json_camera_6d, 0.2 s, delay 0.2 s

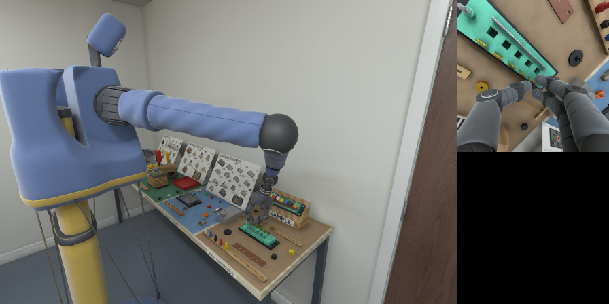R 138 365 1161, -26 89 37, -95 -30 7, 2, tips 0 -14 175, 15 12 177, -15 9 176. Base. Camera 720, -1 -96 -26
{"arm": {"position": [0.138, 0.365, 1.161], "rotation": [-0.171, 0.335, -0.927, -0.951, -0.301, 0.067], "gripper": 0.002, "thumb": [0.000, -0.014, 0.175], "index": [0.015, 0.012, 0.177], "middle": [-0.015, 0.009, 0.176]}, "base": [0.000, 0.000, 0.000]}

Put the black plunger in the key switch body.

{"arm": {"position": [0.138, 0.363, 1.160], "rotation": [-0.171, 0.335, -0.927, -0.951, -0.301, 0.067], "gripper": 0.018, "thumb": [0.000, -0.021, 0.176], "index": [0.015, 0.019, 0.177], "middle": [-0.015, 0.019, 0.178]}, "base": [0.000, 0.000, 0.000]}
